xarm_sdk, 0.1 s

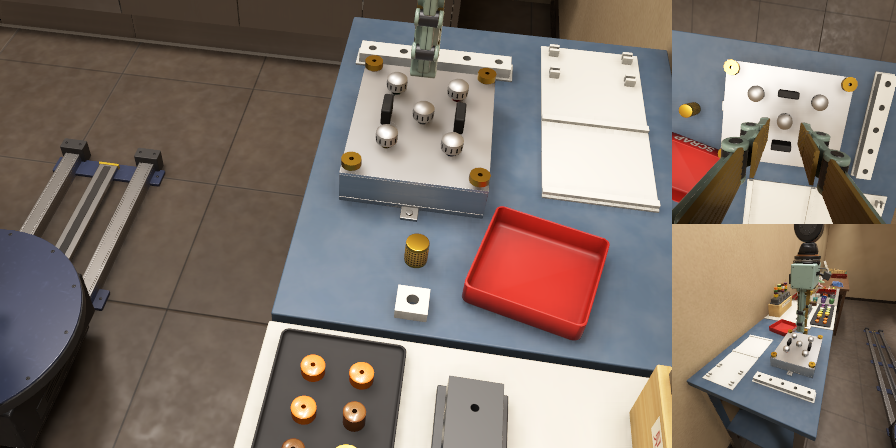R 896 63 176, 0 0 -100, 0 100 0, 42. Camera 916 -806 782, -10 66 -74, 99 17 1
arm.set_servo_cartesian([895.9, 62.6, 176.3, -179.8, 0.0, 179.9])
arm.set_gripper_position(203)

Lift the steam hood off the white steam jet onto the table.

arm.set_servo_cartesian([898.7, 64.1, 161.3, -179.8, 0.0, 179.9])
